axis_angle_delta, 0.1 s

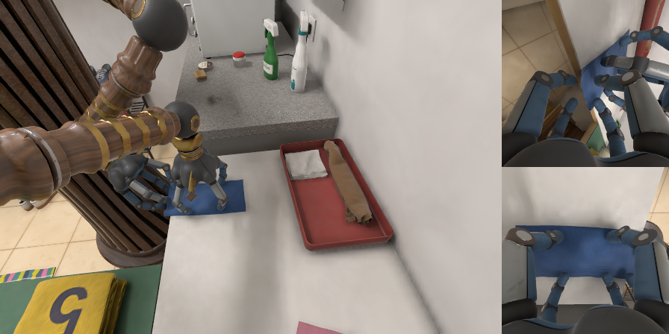R 530 -102 839, -1 0 -100, -94 35 1, 114, tips 0 -67 179, 66 0 179, 0 67 179, -66 0 178. L 408 -136 829, 77 6 -64, 39 74 54, 53, tips 0 36 178, 36 0 179, 0 -37 179, -37 0 179. Base. Camera 834 -444 1419, -26 62 -74, 94 33 -5

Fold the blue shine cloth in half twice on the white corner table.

right position: -0.1 0.0 -0.2; rotation: -0.33 -0.92 0.19 0.3; gripper: 11.5; thumb: 0.0 0.1 0.0; index: 0.0 0.0 0.0; middle: 0.0 0.1 0.0; ring: -0.1 0.0 0.0
left position: 0.5 0.2 -0.1; rotation: 0.15 0.17 0.97 0.5; gripper: 5.2; thumb: 0.0 -0.1 0.0; index: -0.1 0.0 0.0; middle: 0.0 0.0 0.0; ring: 0.1 0.0 0.0
base: 0.0 0.0 0.0
